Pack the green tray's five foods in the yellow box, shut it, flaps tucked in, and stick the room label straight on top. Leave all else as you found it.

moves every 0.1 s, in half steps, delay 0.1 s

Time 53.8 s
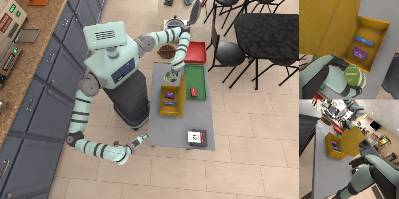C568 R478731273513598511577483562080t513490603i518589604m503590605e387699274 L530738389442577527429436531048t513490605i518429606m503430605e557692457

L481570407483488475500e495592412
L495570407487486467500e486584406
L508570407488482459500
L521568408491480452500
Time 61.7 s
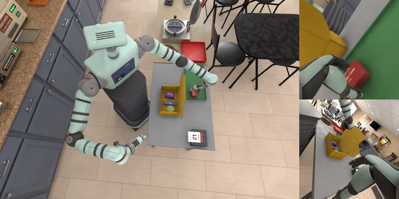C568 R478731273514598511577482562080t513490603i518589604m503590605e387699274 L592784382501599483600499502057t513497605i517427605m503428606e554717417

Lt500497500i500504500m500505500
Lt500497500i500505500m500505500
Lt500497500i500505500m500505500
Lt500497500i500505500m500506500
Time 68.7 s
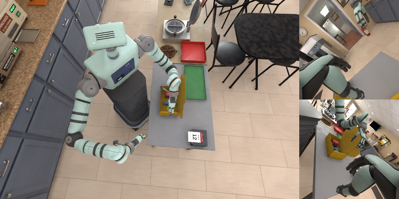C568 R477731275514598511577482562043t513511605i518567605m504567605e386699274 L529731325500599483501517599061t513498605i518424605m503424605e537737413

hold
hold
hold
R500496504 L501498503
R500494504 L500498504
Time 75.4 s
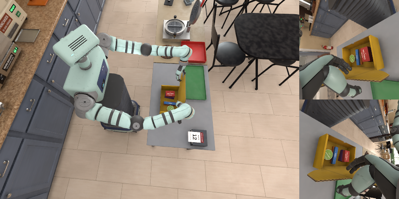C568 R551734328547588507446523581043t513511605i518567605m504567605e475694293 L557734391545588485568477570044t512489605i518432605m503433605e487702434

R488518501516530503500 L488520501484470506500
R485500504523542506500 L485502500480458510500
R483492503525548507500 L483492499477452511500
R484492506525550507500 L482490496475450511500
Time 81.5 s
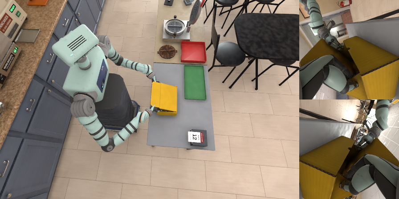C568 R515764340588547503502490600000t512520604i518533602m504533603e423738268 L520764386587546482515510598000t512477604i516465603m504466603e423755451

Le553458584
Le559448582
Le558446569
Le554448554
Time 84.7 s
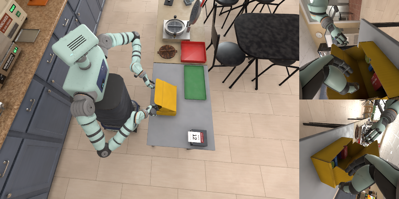C568 R507751325571569487517501599027t513519604i518559605m504559605e421729258 L501746381572569501479520596027t512481605i517441605m503441606e464716477

R594482453514502522500 L479440459468460522500
R601488472514504522500 L485442462466458515500
R603494493511502523500 L492446465465456510500
R601504516507500523500 L503448466463456505500
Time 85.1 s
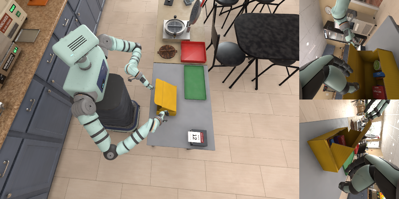C568 R527748314557582494519494598027t513519604i518559605m504559605e437718257 L496734372557582503448534578027t512480605i517441605m503441606e465731459

R592514540505500522500 L514452469462458500500e484540407
R574524563501498521500 L524454472464458497500e489524415
R559530578499496517500 L533458471464458492500e491512423
R539536582496498514500 L538462471466460488500e498502433
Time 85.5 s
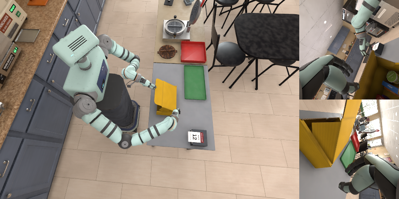C568 R547752321541591498520493598027t513519604i518559605m504559605e458714274 L499724364555584497426550545027t512480605i517441605m503441606e461741437

R523538574496498509500 L538468476471464487500e503496446
R510536555497498505500 L533478480477472487500e506492463
R499526535 L525486485485482491500
R496512518 L512492492
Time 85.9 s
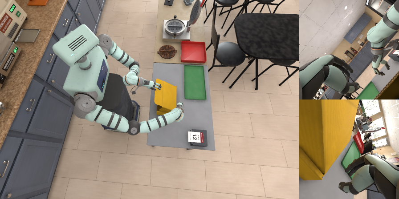C568 R553761336533594498518496598027t513519604i518559605m504559605e468713293 L508717358563578495423563509027t512480605i517441605m503441606e460740423

R495502506498500499500
L497498501501500498500
R497496501 L497498503
hold
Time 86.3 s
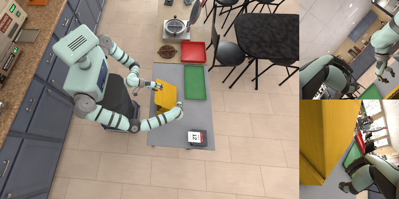C568 R553762337534594497518497598027t513519604i518559605m504559605e468713293 L510717357564577495424564507027t512480605i517441605m503441606e461740423

L492504503500500496500
L479518503499500484500
L463532505497502474500
L453542507496502470500
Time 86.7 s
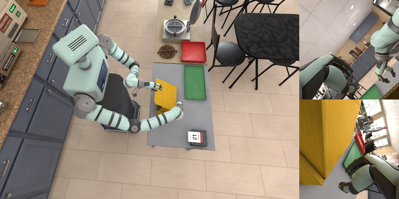C568 R553762337534594497518497598027t513519604i518559605m504559605e468713293 L508719357568573495427568507027t512480605i517441605m503441606e460741426

L452542509498500471500e489510543
L459538507497500474500
L470528504499500479500
L484514501
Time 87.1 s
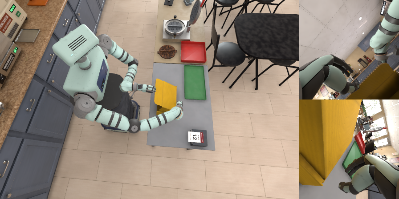C568 R553762337534594497518497598027t513519604i518559605m504559605e468713293 L499728359582556493444583505027t512480605i517441605m503441606e457744435

L495502502499500497500
hold
hold
hold
hold
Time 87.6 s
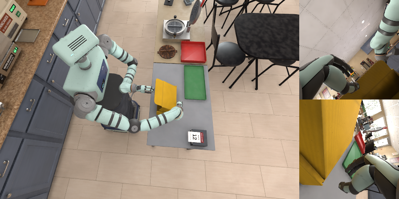C568 R553762337534594497518497598027t513519604i518559605m504559605e468713293 L497729359585552492448585505027t512480605i517441605m503441606e456744436

L500498500
hold
hold
R488512501500502500500 L513506501t500498500m500503500
R481528502 L525514498t500495500i500504501m500506500
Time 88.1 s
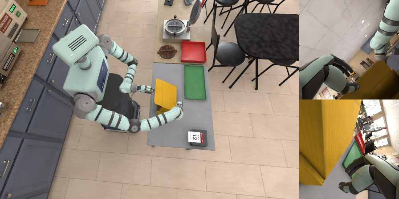C568 R553762337534594497518497598027t513519604i518559605m504559605e468713293 L498730359585552492448585505027t512480605i517441605m503441606e456744436

R481534502 L528516497t500495500
R487530500 L523512498t500495500i500505500m500506500
R491516500 L513506500t500496500i500507500m500506500
Lt500496500i500507500m500506500
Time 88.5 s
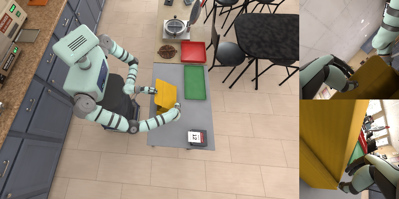C568 R550770337534594497519497598027t513519604i518559605m504559605e465717293 L503733358585552492448585505016t513475605i517446606m503448606e458743437

Lt500495500i500506500m500506500
R497496501 Lt500495500i500507499m500506499
Lt500495500i500507499m500506499
Lt500495500m500501500
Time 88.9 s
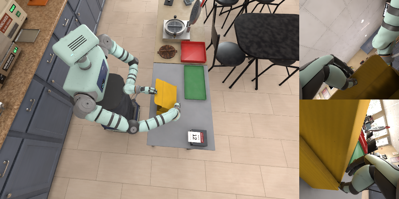C568 R550770338534594497519497598027t513519604i518559605m504559605e465718293 L504734358585552492448585505003t513470605i517454606m503455606e458743437

Lt500499500i500502500m501501500
Lt501489496i500506498m501504498
Lt502479490i499513493m501508495
Lt504473486i498517491m501511494
hold
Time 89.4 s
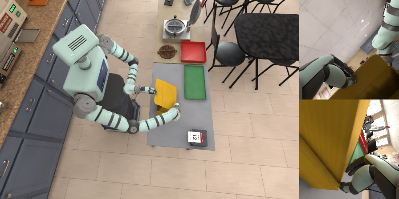C568 R550770338534594497519497598027t513519604i518559605m504559605e465718293 L504734358585552492448585505000t513467604i519457605m504456605e458743437

Lt503474487i497517491
Lm497511494
hold
hold
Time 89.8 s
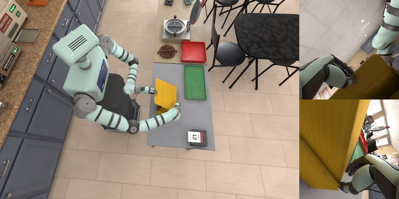C568 R550770338534594497519497598027t513519604i518559605m504559605e465718293 L504734358585552492448585505000t513467604i518457605m504457605e458743437

hold
Lt505474487m503510495
R498496504
hold
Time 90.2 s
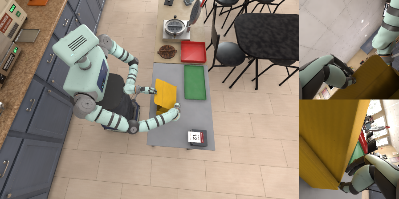C568 R550770338534594497519497598027t513519604i518559605m504559605e465718293 L504734358585552492448585505000t512467604i518457605m503457605e458743437

hold
hold
L491510500500500487500
L484526501497500472500e500500509
L481540502497500459500e496502505
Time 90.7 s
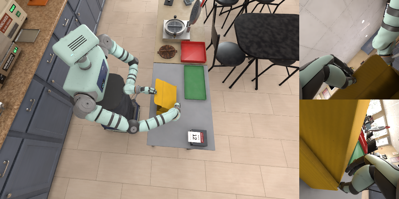C568 R550770338534594497519497598027t513519604i518559605m504559605e465717293 L503734358587549492451587504000t513466604i518457605m505457606e457743437

L484548501496500447500e487508494
L488554501496500441500m499511493e482514481
Rt500501500 L496556500496502443500
Rt501506499i500496499m500499500 L510554498498502457500
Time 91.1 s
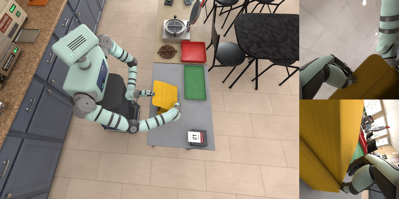C568 R550770338534594497519497598027t512519604i517559605m504559605e465717293 L500743359599514492486599501000t513466604i518457605m506456606e455745436

Rt503511498i501493498m500497499 L529548496499502473500t504476488m497513493
Rt504513497i501492498m500496499 L550532497500500487500t503476488m496511495
Rt503509498i502495499 L566514495
Rt502502500i501499500m500499500 L562498496500500500500
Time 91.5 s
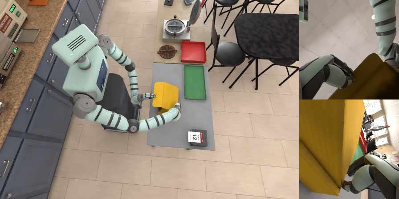C568 R551769338534594497520497598015t511527603i516554604m504556604e466717294 L504752358599490491510599499000t512465604i518455606m503455606e451747428

Rt501497501i501501500m500501500 L549492499t504473486i499517492m503513494
Rt501495502i501502501m500502501 L531494499
Rt501495502i502502501
Rt501495502i502502501
